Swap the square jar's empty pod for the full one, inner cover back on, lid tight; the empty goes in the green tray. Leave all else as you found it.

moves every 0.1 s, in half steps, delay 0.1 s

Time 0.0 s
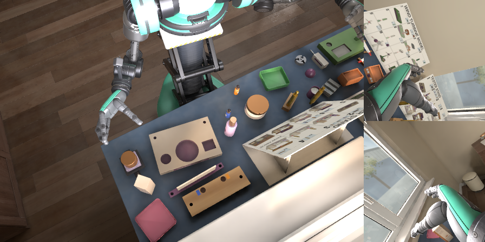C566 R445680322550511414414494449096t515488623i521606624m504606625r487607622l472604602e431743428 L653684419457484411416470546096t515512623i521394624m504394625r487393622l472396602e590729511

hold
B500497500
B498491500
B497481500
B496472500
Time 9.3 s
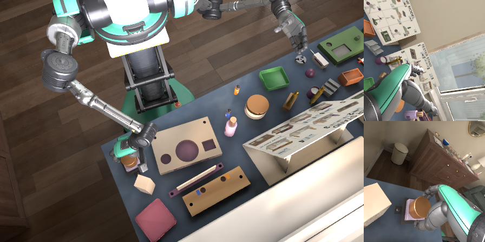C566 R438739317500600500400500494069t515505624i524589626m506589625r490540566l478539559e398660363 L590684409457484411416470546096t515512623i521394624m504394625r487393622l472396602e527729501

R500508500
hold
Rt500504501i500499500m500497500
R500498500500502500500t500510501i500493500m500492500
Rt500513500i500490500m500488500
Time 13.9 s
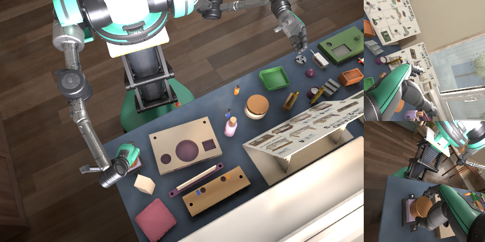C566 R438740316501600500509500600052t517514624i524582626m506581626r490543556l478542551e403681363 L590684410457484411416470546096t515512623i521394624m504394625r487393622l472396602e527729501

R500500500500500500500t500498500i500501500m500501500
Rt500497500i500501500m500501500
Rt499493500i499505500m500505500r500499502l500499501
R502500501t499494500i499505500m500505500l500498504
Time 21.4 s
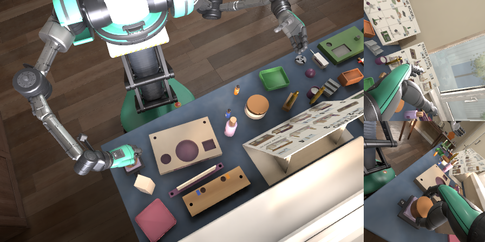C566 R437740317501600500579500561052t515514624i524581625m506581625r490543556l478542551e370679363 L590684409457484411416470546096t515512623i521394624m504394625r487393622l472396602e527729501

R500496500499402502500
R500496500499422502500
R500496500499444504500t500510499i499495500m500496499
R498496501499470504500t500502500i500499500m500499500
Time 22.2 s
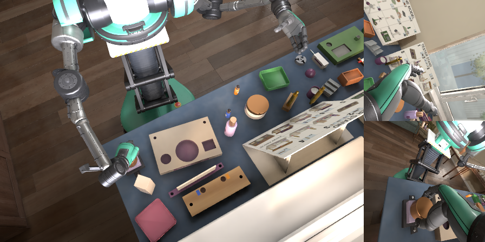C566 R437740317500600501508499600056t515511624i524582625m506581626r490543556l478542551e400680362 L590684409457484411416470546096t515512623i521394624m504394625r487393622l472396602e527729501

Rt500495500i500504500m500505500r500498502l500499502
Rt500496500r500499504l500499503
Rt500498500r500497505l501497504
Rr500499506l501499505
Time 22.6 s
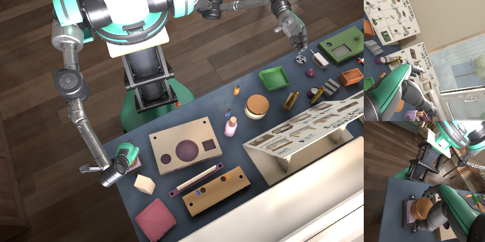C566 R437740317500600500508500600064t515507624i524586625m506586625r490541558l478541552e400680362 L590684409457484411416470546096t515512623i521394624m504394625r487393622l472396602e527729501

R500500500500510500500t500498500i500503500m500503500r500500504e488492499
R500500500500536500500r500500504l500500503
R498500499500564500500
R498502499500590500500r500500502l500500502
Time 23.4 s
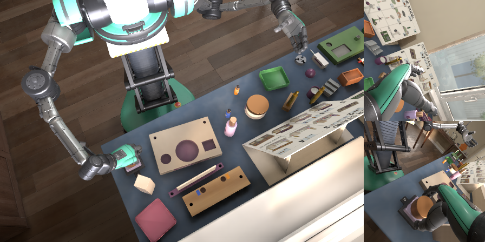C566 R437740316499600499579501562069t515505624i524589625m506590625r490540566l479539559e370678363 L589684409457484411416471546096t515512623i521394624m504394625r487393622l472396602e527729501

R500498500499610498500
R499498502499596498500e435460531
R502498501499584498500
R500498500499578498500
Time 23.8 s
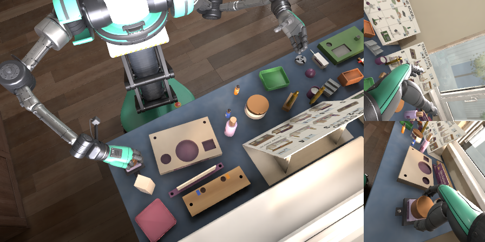C566 R437740317499600501599501489070t515505624i524589625m506590625r490540566l479539559e352673370 L589684409457484411416470546096t515512623i521394624m504394625r487393622l472396602e527729501

R500498500498574499500
R501498502498570499500
R501500502500572500500e502490501
R502500501500578500500
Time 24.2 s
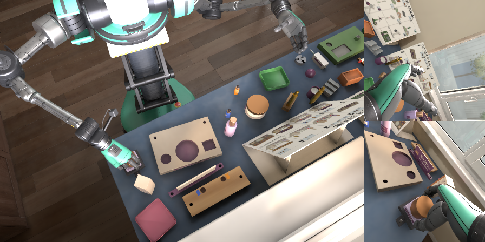C566 R437740317499600500583501444070t515505624i524589625m506590625r490540566l479539559e348666372 L590684409457484411416470546096t515512623i521394624m504394625r487393622l472396602e527729501

R501498498498584499500
R501498498498594501500
R501500498499606502500e566498467
R502500499499612502500
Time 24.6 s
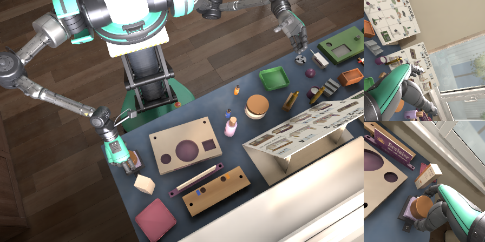C566 R437740317500600500530500405070t515505624i524589625m506590625r490540566l479539559e352666370 L589684409457484411416470546096t515512623i521394624m504394625r487393622l472396602e526729501

R502498499499616502500e595500465
R502498501499616502500
R500498500499616502500
R501500502501612502500t500503500i500498500m500499500e596524484
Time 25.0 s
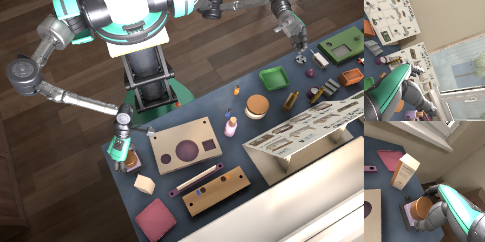C566 R437740316501600500460500408070t515505624i524589625m506590625r490540566l479539559e371667363 L590684409457484411416470546096t515512623i521394624m504394625r487393622l472396602e527729501

R501500502501608502500t500508500i499496500m500496499r500500498l500500498
R503500505502594501500t500503500i500499500m500499500r499500500l501500500e574518496
R501500504504576501500t500498500m500499500l500500501e562502501
R499498502502550501500t500496500r500500501e543492502
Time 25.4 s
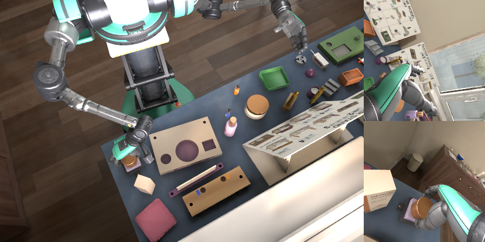C566 R438740316501600499404500472062t515510624i524586625m506587625r490540565l479539558e388671361 L590684409457484411416470545096t515512623i521394624m504394625r487393622l472396602e527729501

R499498502500522500500
R499498502500506500500
hold
Rt500506500i500494500m500494500
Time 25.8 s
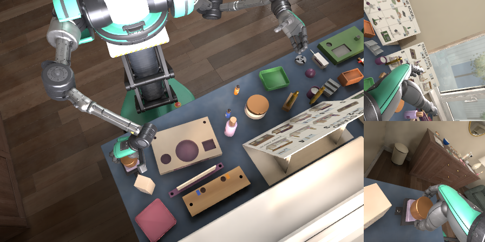C566 R437740317500600500400500494066t515506624i524588625m506588625r490540566l478539560e393670361 L590684409457484411416470546096t515512623i521394624m504394625r487393622l472396602e527729501

Rt500511500i500489500m500489500
Rt500509500i499496500m500496500r500500499l501500499
R500500500t500501500i500499500r500500501l501500500
Rt501511499i499495500m500494499r500500499l500500499
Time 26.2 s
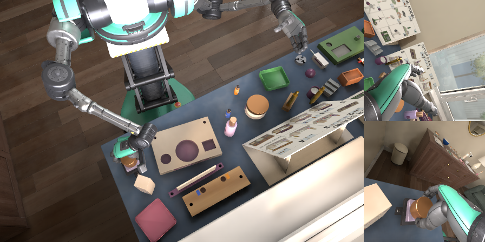C566 R438740317500600500400500494055t515512624i524582625m506582625r490540566l479539559e394670361 L590684409457484411416470546096t515512623i521394624m504394625r487393622l472396602e527729501

Rt502524496i499487498m500487497r500500497l500500497
Rt503534492i499482497m500482495
Rt502533492r500500497
Ri498483497m500483496r500500497l501501498
Rt502531493i498484497m500484496l501501498
Rt501528494i498485498m500485497r500500497l501501498
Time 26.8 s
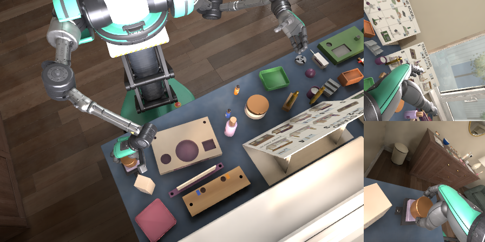C566 R438740317500600500400500494051t515514624i524579625m506580625r490540562l479540556e394671361 L590684409457484411416470546096t515512623i521394624m504394625r487393622l472396602e527729501

Rt501525495i499487498m500486497r500500497l500500498
Rt501522496i499488499m500488498l500500498
R500500500500484500500t501519497i499490499m500489498r500501498l500500498
R500500500500458500500t501518497m500490498r500501498l500501498
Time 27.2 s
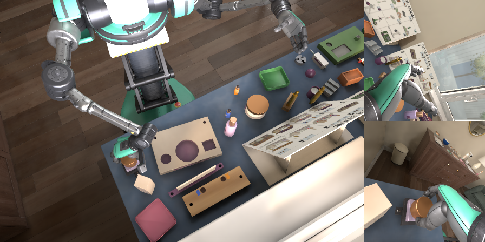C566 R438740317500600500400500493051t515514624i524580625m506580625r490540558l479540553e394671361 L590684409457484411416470546096t515512623i521394624m504394625r487393622l472396602e527729501

R498500499500430500500i499490499
R498500499500408500500r499501499e439466503
R498500499500394500500t501520497m500489498
R498500499502388501500t501522497i499490499r500502499
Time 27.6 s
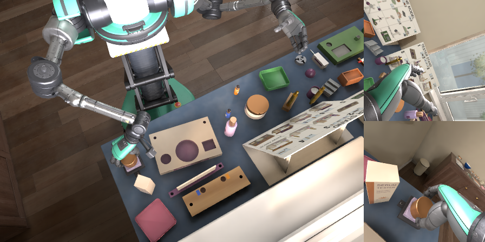C566 R438739317500600500419500442052t515513624i524579625m506580625r490541557l478541552e385666361 L590684409457484411416470546096t515512623i521394624m504394625r487393622l472396602e527729501

R498502499502386501500e407480519
R498502501500386500500
R498502501501386498500e406498531
R498502501502388499500
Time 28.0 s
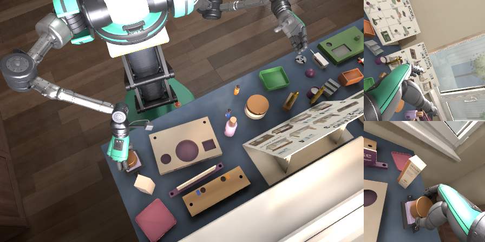C566 R438739317499600500489500401051t516513624i524579625m506580625r490543556l478541551e366662365 L590684409457484411416470546096t515512623i521394624m504394625r487393622l472396602e527729501

R498502501501396498500e430502532
R498504501501410498500e455492525
R498504501502420499500
R498504501502426499500
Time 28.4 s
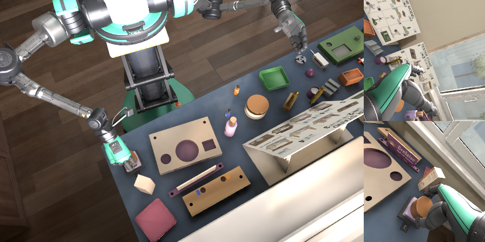C566 R438739317499600500558500418051t516514624i524580626m506581625r490543556l478541551e352661371 L590684409457484411416471546096t515512623i521394624m504394625r487393622l472396602e527729501

R498504501502430499500
R498504501502432499500e490544499
R498502501502432499500e495560494
R496502501502426501500
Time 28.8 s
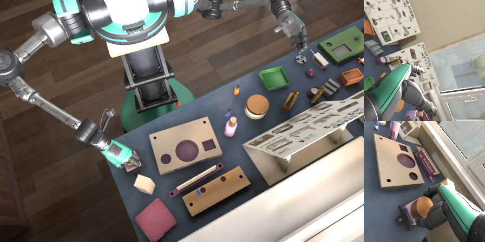C566 R437739317500600499588500452051t515514624i524580626m506581625r490543556l478541551e349665372 L590684409457484411416470546096t515512623i521394624m504394625r487393622l472396602e526729501

R498502501502420501500
R498502501504410499500i499488498m499487497
R498502501504398499500
R498502499504390501500e600522462
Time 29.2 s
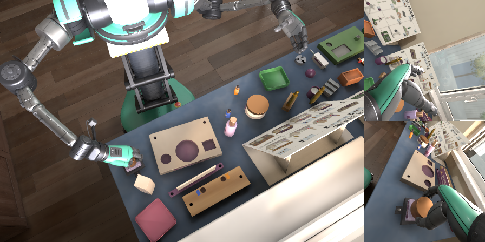C566 R437739317500600499599500517051t515514624i524580625m506581625r490543556l478541551e354675369 L590684410457484411416470546096t515512623i521394624m504394625r487393622l472396602e527729501

R496500499502386501500
R498500499502386501500
R498500499501392502500e638504484
R498498499501404502500
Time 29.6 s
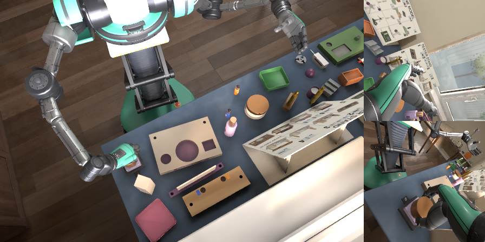C566 R437739317501600499555500584051t515514624i524580625m505580625r490543556l478541551e376679362 L590684409457484411416470546096t515512623i521394624m504394625r487393622l472396602e527729501

R498498499501424502500
R500496500501448502500
R500490500501474502500
R498488501
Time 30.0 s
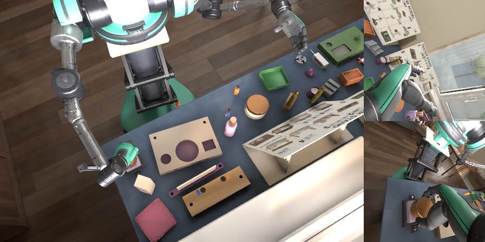C566 R437739317501600500511500599051t515514624i524580625m505580625r490543556l478541551e397679362 L590684409457484411416470546096t515512623i521394624m504394625r487393622l472396602e527729501

R498492501t501522496
hold
hold
hold
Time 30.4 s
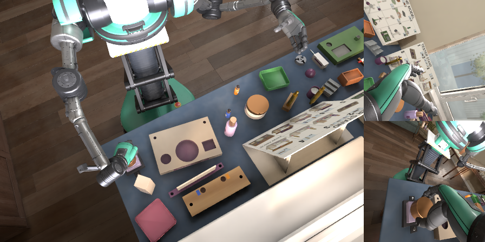C566 R436737317500600500508500600051t515513624i524579625m505580625r490543556l478541551e399678362 L589684409457484411416470546096t515512623i521394624m504394625r487393622l472396602e527729501

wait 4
Li498500500m500512501r500507501l500501501
Li496500500m500543488r500533498l501518507
Li495500500m501558464r502561474l505549500
Lm502544455r502555453l507562474
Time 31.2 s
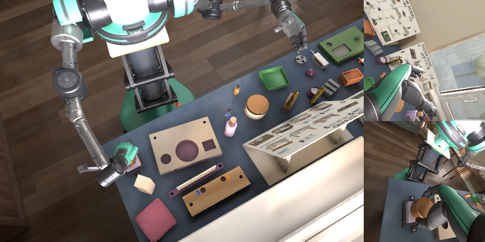C566 R436737317500600500508500600051t515513624i524579625m505580625r490543556l478541551e399679362 L590684409457484411416470546094t515512623i519394624m504411625r487405623l472400605e527729501

Li498500500m502520466r504531452l505543454
Lm501505485r502507473l503515459
Lm500502493l500501480
Lm500500495r500500495l501500494
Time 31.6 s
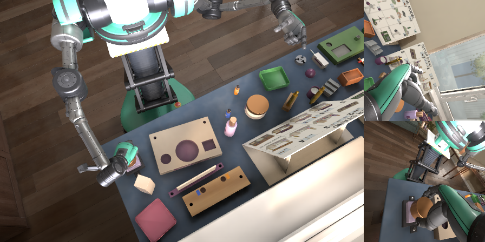C566 R436737317500600500508500600051t515513624i524579625m505580625r490543556l478541551e399679362 L590684409457484411416470546072t515512623i516395624m506456579r490460572l478461566e527729501

R500494500 L491502495501502498500t500495501i500505501r500499496l501500498
R500480500 L471508483504504495500t500490501i500510501
R500466500 L451514469507506492500t500488501i500511501
R500456500 L429520457508508486500t500489500i500513496r500500499
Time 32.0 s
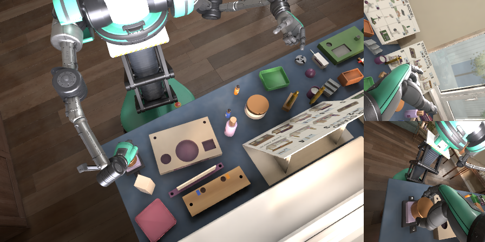C566 R437736317500600500508500600051t515514624i524579625m505580625r490543556l478541551e399678362 L587685408456486411416471546064t515507624i516400625m506456574r490460567l479461560e526730501

R487454501494500500500 L415524448511510484500t500489494i500513488
R461460499484500499500e408460494 L410526445511510482500t500488487i501514483
R438470497474500497500t500521496i498490499m501488497e377458500 L408524444512512481500t501489484i501510487
R428478498471500494500e374466511 L406524444512512481500t501491488i501510494
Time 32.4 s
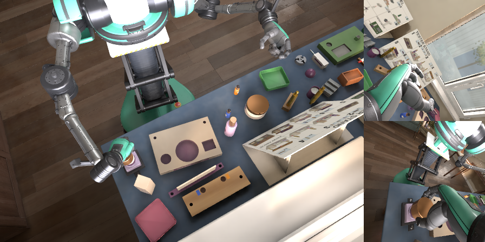C566 R433727316500600494508506600051t515513624i524579625m505580625r490543556l478541551e389672361 L570690397449497414417477550038t515491619i516419614m506456574r490460566l479461560e522731503

R428488498471500494500 L406526444511512482500t501489494i501509499
R430498498469500493500 L408526444511512482500t500490497i500505499
R432512497470500496500 L410526443514512481500t500498498i500501499
R437520496472500496500 L410524443514512481500t500495498i501505498m500500498r500500498l500500498
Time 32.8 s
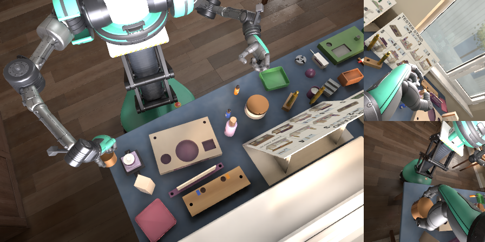C566 R419724314505596472508528596051t514513624i524578625m506580625r490543556l478541551e364667365 L550696385442511419419484556020t517478607i517430608m506456574r490460566l479461560e523730504

R447522497478500496500 L408524442512512481500t500501500i500502500m500501500r499500500l500500499
R461518497484500497500 L408526444512512481500t500499501i500501501
R476512497490500499500t502521497i499491499m500489498 L410526445512512481500t500499500i500502500m500500501r500500501
L410526443514512481500t501492498i501508497m500500498r500500498l500500499
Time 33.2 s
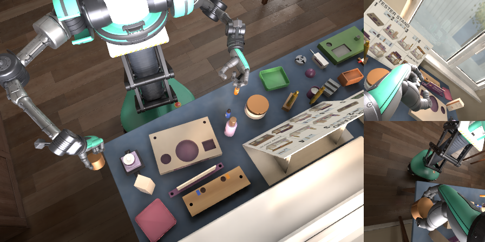C566 R408728313507590457510543590051t514513624i524578625m506580625r490543556l478541551e349668371 L533702375439525425421489561016t517476606i517433607m506457574r490460565l479461559e530729498

L410526443514512481500t500499500i500501500m500499500r501500500l500500501
L410524443514512481500i499497501r500500501
L408524442512512481500t500503501i499495502
L408526442512510481500
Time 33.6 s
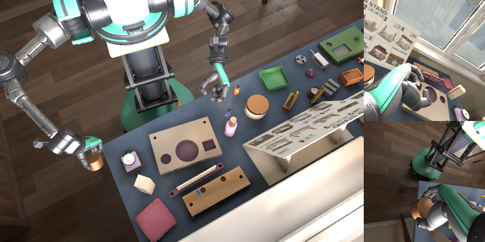C566 R406729313507588454509545589051t514513624i524578625m506580625r490543556l478541551e348669372 L511709361437542435427494568013t517473606i518434607m506456574r490460566l478461559e538729483

L408526442514510481500
L409526440514512481500
L407526440514512481500
L406526442514512481500
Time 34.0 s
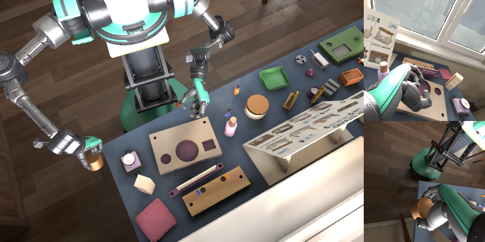C566 R406729313507588454510545589051t514513624i524578625m506580625r490543556l478541551e348669372 L494714351438555444431497573015t517475606i517432608m506456574r490460566l478461560e535732460

L406524442512512481500
L405526441511512482500e451490405
L405526441513512483500
L406526442513512483500
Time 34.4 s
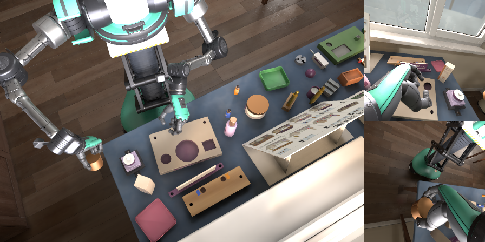C566 R406729313507588454510545589051t514513624i524578625m506580625r490543556l478541551e348669372 L472721337443570456439500579015t517475606i517432608m506456574r490460566l478461560e526732439

L405526441511512482500e443468415
Rt503521497 L403526441511512482500e452452415
R499498502 L414528446511510484500e448454427
L429530457510508488500
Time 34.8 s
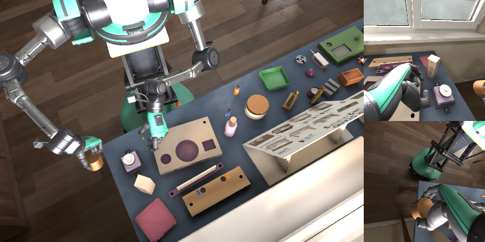C566 R406729312507588454510545589051t514513624i524578625m506580625r490543556l478541551e348669372 L452727325450580468446500584015t517475606i517432608m506456574r490460566l478461560e514726421

L450536471507506492500
L475538485
L493532496
L500516500
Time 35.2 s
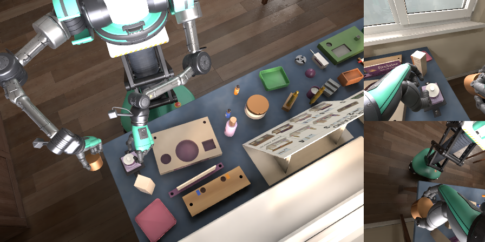C566 R406729313507589454510545589051t516513624i524579625m506580625r490543556l478541551e348669372 L441734319455585474450500587015t517475606i517432608m506456574r490460566l478461560e506722414

hold
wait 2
L499500502
hold
hold
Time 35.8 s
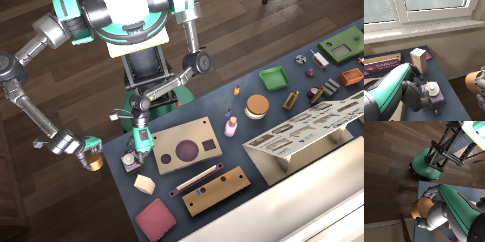C566 R406729313507589454510545589051t516513624i524579625m506580625r490543556l478541551e348669372 L441737319454585474450500586015t517475606i517432608m506456574r490460566l478461560e505723415

hold
L498500499
Rt500521497 L494502498
L492502498
L490502497
L490504497
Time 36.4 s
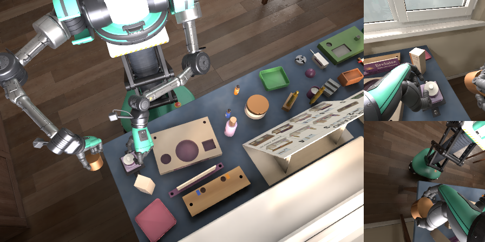C566 R406729313507589454510545589051t515513624i524578625m506580625r490543556l478541551e348669372 L440738318454585474450500586015t517475606i517432608m506456574r490460566l478461560e505723414

L492504498
L492504498
L490504497
L490504497
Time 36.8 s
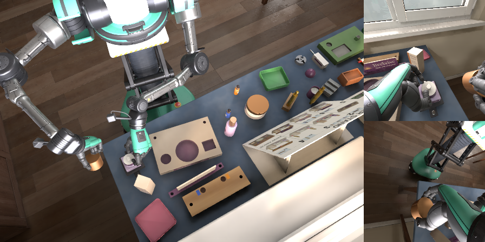C566 R406729313507589454510545589051t515513624i524578625m506580625r490543556l478541551e348669372 L439739318454585474450500586015t517475606i517432608m506456574r490460566l478461560e503722414

L492504498
L492504498
L492504498
L494506498
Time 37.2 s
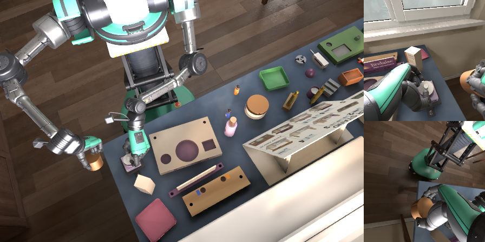C566 R406729313507589454510545589051t515513624i524578625m506580625r490543556l478541551e348669372 L437740317454585474450500586015t517475606i517432608m506456574r490460566l478461560e501722413

L496508499
L498508499
L498506499
L500506500
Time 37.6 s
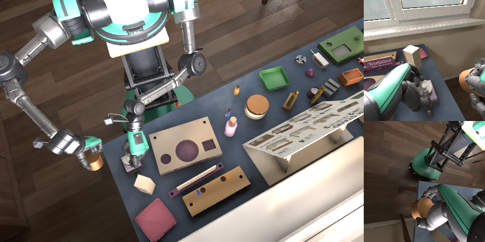C566 R406729313507589454510545589051t515513624i524578625m506580625r490543556l478541551e348669372 L436741317454585474450500586015t517475606i517432608m506456574r490460566l478461560e501722413

L500506500
L500506500
L499506502
L499508502
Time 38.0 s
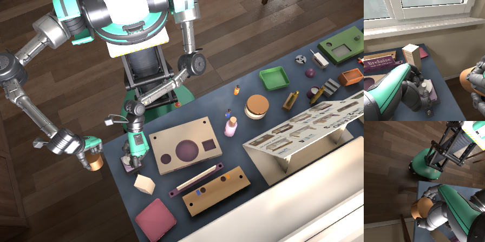C566 R406729313507589454510545589051t515513624i524578625m506580625r490543556l478541551e348669372 L436743316454585473450500586015t517475606i517432608m506456574r490460566l478461560e500723414

L500498500
hold
hold
L500500500
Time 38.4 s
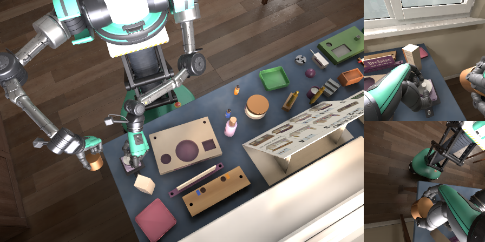C566 R406729313507589454510545589051t515513624i524578625m506580625r490543556l478541551e348669372 L436743316454585474450500586015t517474606i517432608m506456574r490460566l478461560e500723414

hold
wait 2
Lt500498500i500503500e510494495
Lt500495500i500505500
hold
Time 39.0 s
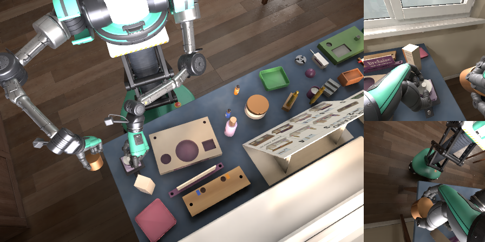C566 R406729313507589454510545589051t515513624i524578625m506580625r490543556l478541551e348669372 L436743316454585473450500586015t517474606i517433608m506456574r490460566l478461560e501722413

Li501505500
Lt500498500i501505500
Li501505500
Lt500498500i500505500
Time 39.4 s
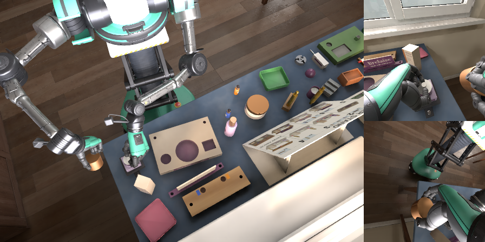C566 R406728313507589454510545589051t515513624i524578625m506580625r490543556l478541551e348669372 L436743316454585473450500586008t517470606i518438608m506456574r490460566l478461560e502722413

Lt500497500i499500500
Lt500501500i500501500
Lt501499499i501503498m500500499r500500498l501500499
Lt500498499i501505498m500500497r500500497l501500497
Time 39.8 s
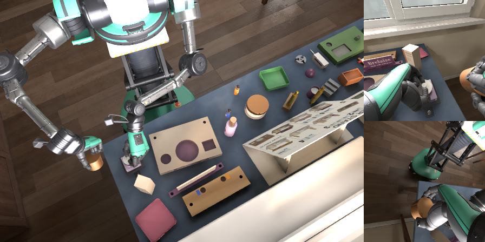C566 R406729313507589454510545589051t515513624i524578625m506580625r490543556l478541551e348669372 L436743316454585473450500586004t517468606i518440608m506456574r490460566l478461560e502722413

Lt500496499
Lt500497499m500500497r500500497l501500497
Lt500499499i500503499m500500497r500500497l500500498
Lm500500497l500499498
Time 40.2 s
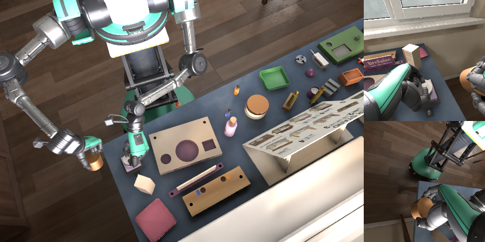C566 R406729313507589454510545589051t515513624i524578625m506580625r490543556l478541551e348669372 L436743316454585473450500586004t518467606i519442608m506456571r490460563l479461557e502722413

L499498502r500499498
L499488502
Rt502521497 L499478502500498500500
L499480510500490500500
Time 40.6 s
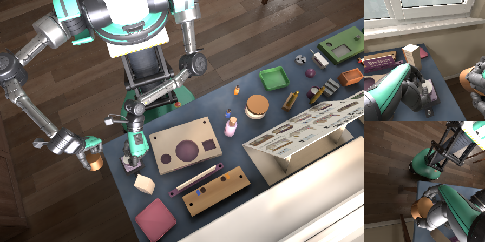C566 R406729313507589454510545589051t515513624i524578625m506580625r490543556l478541551e348669372 L436742317454585474450500586004t518468606i518442608m506456568r490459561l479460555e502722413

L500492523500482500500
L498500535500474500500e498504506
L498500543500466500500e502496499
L499498546500462500500t500498499e503488490
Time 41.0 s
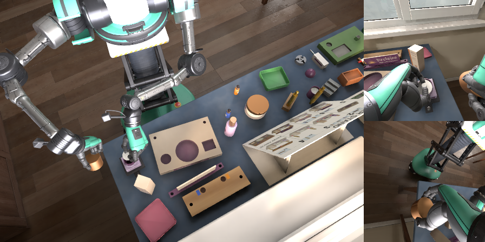C566 R406729313507589454510545589051t515513624i524579625m506580625r490543556l478541551e348669372 L436740321458585468440500580004t518468606i518442608m506456568r490459560l479460555e501723414

L499502548502462501500i501504498m500500499l500500499e499486487
L499512548502462501500r500499499e496482484
L499528548502462499500t500498499i501505498m500500498r500499498l500499498e491484487
L499546546501462498500m500500498e486488490
